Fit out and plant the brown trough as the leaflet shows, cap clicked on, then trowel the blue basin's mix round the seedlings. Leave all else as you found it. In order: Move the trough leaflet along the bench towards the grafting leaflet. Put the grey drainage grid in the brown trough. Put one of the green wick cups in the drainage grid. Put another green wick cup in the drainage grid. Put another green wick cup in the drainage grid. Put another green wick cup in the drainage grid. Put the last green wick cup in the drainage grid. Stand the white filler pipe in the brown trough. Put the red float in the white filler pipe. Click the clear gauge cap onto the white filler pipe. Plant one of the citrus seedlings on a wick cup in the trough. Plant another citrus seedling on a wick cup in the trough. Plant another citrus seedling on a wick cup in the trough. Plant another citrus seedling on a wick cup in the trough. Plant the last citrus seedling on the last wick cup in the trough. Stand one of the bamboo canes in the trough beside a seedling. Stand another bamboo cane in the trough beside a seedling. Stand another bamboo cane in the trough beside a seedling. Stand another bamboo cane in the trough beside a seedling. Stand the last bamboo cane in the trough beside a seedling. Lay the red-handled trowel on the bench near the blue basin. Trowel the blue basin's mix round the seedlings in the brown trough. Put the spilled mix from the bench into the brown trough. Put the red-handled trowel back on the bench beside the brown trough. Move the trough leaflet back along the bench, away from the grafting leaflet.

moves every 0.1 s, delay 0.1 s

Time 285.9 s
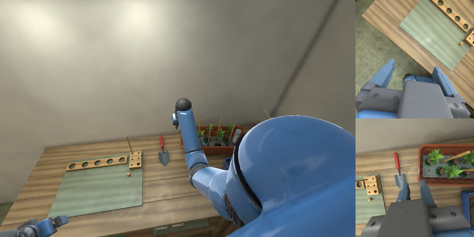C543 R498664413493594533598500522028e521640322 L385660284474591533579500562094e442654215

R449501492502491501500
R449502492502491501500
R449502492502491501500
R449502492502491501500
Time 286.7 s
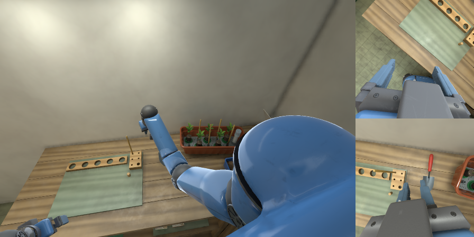C543 R452667406481592535588499548028e504637320 L385660284474591533579500562094e442654215

R449506492502491502500
R450508493502491502500
R452511494501492502500
R464510496501494501500
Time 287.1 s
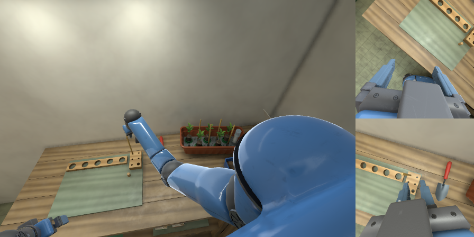C543 R429670403475590535581499559028e495632321 L385660284474591533579500562094e442654215

R484505498
hold
R501499500500500501500
hold
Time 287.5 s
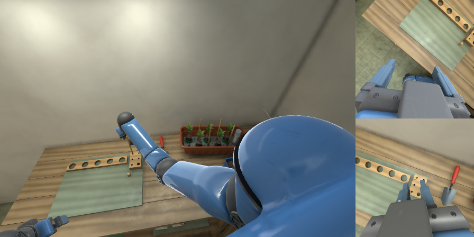C543 R422672402474590534578499562028e490629322 L385660284474591533579500562094e442654215

R500505503
R496514507500500501500
R494519509
R495519509
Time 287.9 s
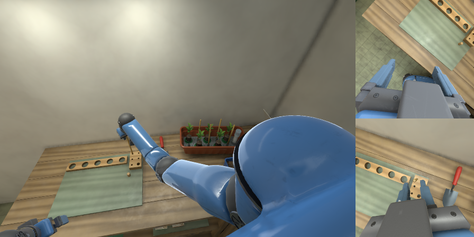C543 R421677404472590534578501562028e490628323 L385660284474590533579500562094e441654215

R495517507
R495516506
R497512504
hold
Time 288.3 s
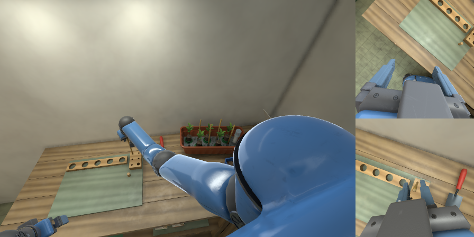C543 R419684407472590534578501562028e487623327 L385660284474591533579500562094e442654214

R500500500
R500499500500500500472
hold
hold
R500500500
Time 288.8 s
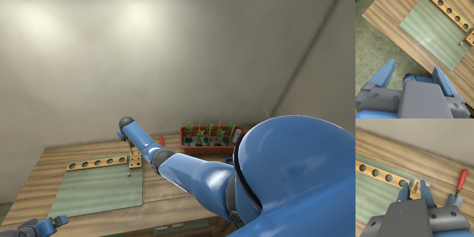C543 R419685408472590534578501562027e486622327 L385660284474591533579500562094e442654215

hold
hold
hold
hold
R500488500
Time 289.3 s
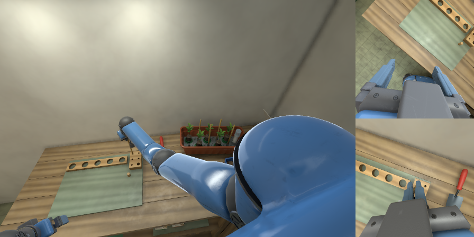C543 R419685408472590534578500562008e486622327 L385660284474591533579500562094e442654215

R500476500
R501472499
R502472500
R510470502500501500500
